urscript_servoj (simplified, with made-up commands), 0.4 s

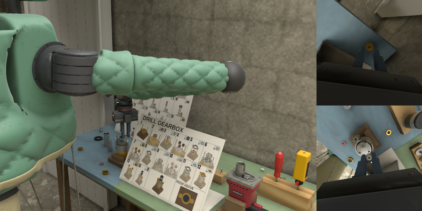R joints 84 35 -109 128 71 -76 38, 529 -40 146, 0 0 -100, 84 -54 0, 15. L joints 69 39 -87 73 -103 75 -39, 912 314 49, 0 0 -100, 96 28 0, 25. Torso joints 745. Base. Camera -545 -955 762, 78 53 -32, 57 -82 1
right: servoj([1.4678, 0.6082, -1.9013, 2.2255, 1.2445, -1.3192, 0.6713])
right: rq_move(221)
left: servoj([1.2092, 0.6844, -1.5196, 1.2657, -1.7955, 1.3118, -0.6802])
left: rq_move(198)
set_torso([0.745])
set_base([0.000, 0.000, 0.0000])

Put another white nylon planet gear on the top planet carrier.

right: servoj([1.4389, 0.6040, -1.9158, 2.2066, 1.2092, -1.3055, 0.6687])
right: rq_move(255)
set_base([0.000, 0.000, 0.0001])
